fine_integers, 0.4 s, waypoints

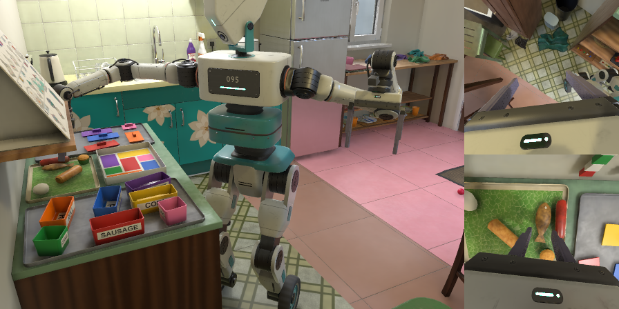R 375 -667 61, 12 -13 -98, -75 -66 0, 52. L 225 499 220, 26 0 -97, 0 -100 0, 128. Base. Camera 1418 600 675, -83 -40 -39, -42 91 -2
37547,-66669,6116,27874,-12690,2489,5237,22543,49934,22036,31141,18,4123,12800,0,0,0

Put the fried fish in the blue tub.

37982,-67127,2316,27838,-12671,2428,4937,22630,49889,22036,31165,17,4068,12800,11,2,3
